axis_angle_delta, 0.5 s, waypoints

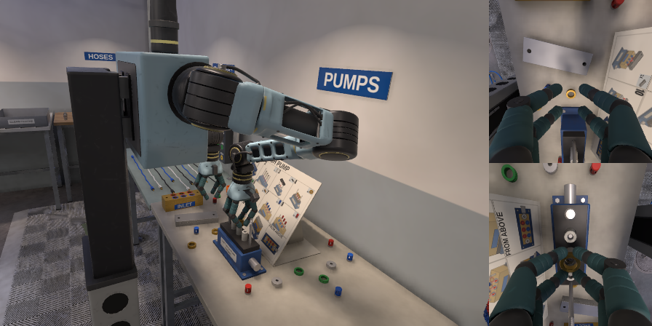R 272 -4 934, 0 0 -100, -100 0 0, 6, tips 19 -11 130, 19 11 131, -19 10 131, -19 -11 130. L 261 212 936, 0 0 -100, 100 0 0, 22, tips 19 19 131, 19 -19 131, -19 -19 131, -19 19 131. Base. Camera -144 -723 1410, 48 82 -32, 87 -49 5

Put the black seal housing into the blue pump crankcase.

right position: -0.1 0.0 -0.5; gripper: 0.3; thumb: 0.0 0.0 0.0; index: 0.0 -0.1 0.0; middle: 0.0 -0.1 0.0; ring: 0.0 0.1 0.0
left position: 0.0 0.0 0.0; gripper: 2.2; thumb: 0.0 0.0 0.0; index: 0.0 -0.1 0.0; middle: 0.0 0.0 0.0; ring: 0.0 0.0 0.0
base: 0.0 0.0 0.0
